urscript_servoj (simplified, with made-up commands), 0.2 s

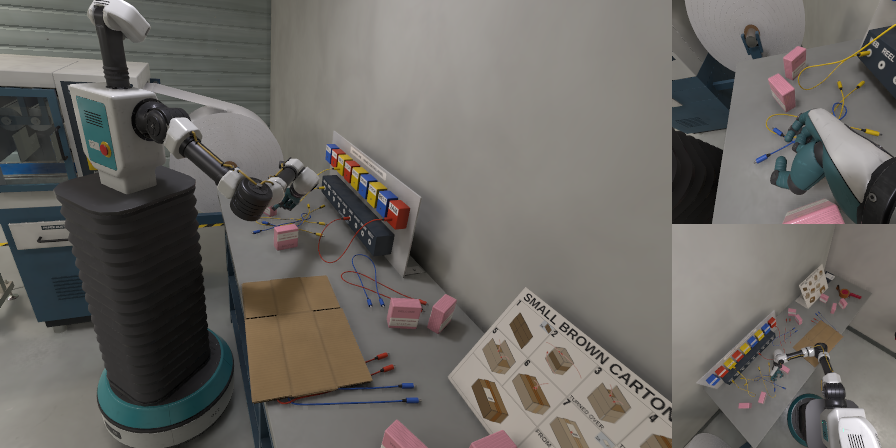R joints -7 64 109 100 -70 2, 339 -314 114, -44 48 -76, 87 43 -23, 14, tips 18 26 106, 17 67 107, 6 43 74, -10 40 66, -22 39 60. Torso joints 435. Base. Camera -700 -1125 764, 79 40 -47, 50 -86 9
servoj([-0.1181, 1.1139, 1.9100, 1.7369, -1.2266, 0.0425])
rq_move(218)
set_thumb([0.018, 0.026, 0.106])
set_index([0.017, 0.067, 0.107])
set_middle([0.006, 0.043, 0.074])
set_ring([-0.010, 0.040, 0.066])
set_little([-0.022, 0.039, 0.060])
set_torso([0.435])
set_base([0.000, 0.000, 0.0000])

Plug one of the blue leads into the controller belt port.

servoj([-0.1618, 0.9790, 1.9486, 1.6566, -1.3093, -0.2701])
set_thumb([0.017, 0.026, 0.106])
set_little([-0.021, 0.039, 0.059])
set_base([0.000, 0.000, -0.0001])
